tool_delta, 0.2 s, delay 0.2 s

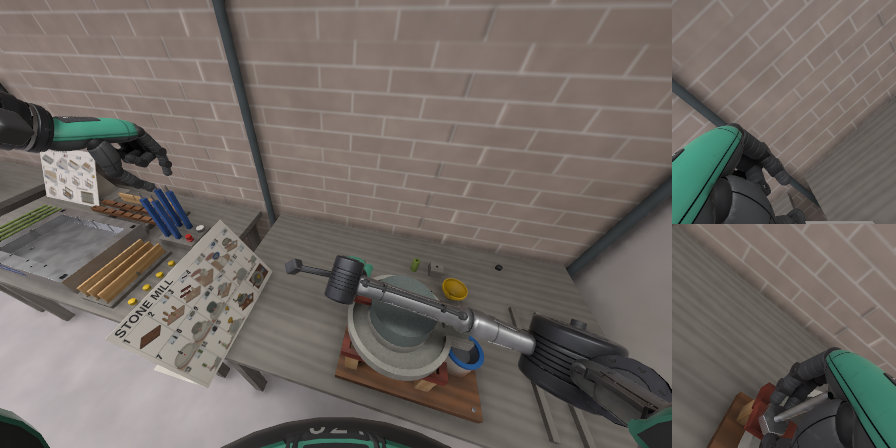R 27 506 316, 0 100 0, 26 0 96, 24, tips 15 27 124, 25 66 126, 6 66 125, -10 43 56, -22 42 51. L -330 212 363, 11 97 23, -41 26 -88, 13, tips 15 -27 124, 15 -68 125, 7 -43 74, -10 -40 66, -22 -39 59. Base. Head 0 42. Camera 791, 0 67 74, 100 0 0

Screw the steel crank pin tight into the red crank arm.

R500500492500500470518t500492500i500509500m500509500r500498506l500498504 L500500500500500500501t500500500i500500500m500500500r500500500l500500499 B500500500 E501500
